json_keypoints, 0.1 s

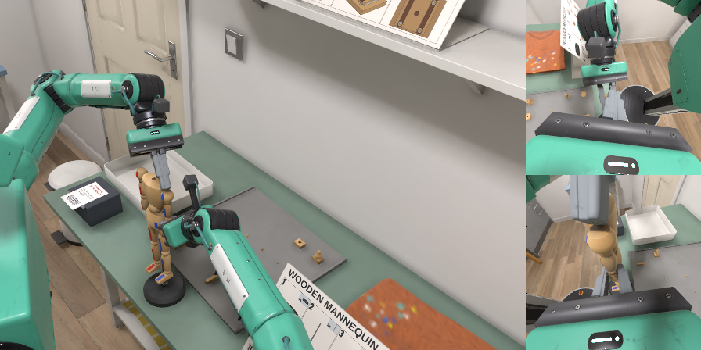R 405 170 1052, -27 79 -55, 94 33 1, 17. L 405 172 1162, 0 -72 -70, -100 1 -1, 0. Base. Camera 247 -639 1795, 34 73 -60, 92 -39 5
{"right": {"points": [437.6, 74.8, 1117.4, 387.7, 163.7, 1051.6, 422.4, 175.8, 1051.7]}, "left": {"points": [404.7, 258.1, 1245.9, 394.8, 172.4, 1161.9, 414.8, 172.2, 1162.1]}, "base": [0.0, 0.0, 0.000]}

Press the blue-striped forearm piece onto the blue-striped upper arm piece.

{"right": {"points": [437.3, 75.6, 1123.0, 395.4, 167.6, 1057.6, 414.2, 174.1, 1057.8]}, "left": {"points": [403.9, 256.9, 1241.3, 393.8, 171.5, 1157.0, 413.8, 171.3, 1157.2]}, "base": [0.1, 0.1, 0.000]}
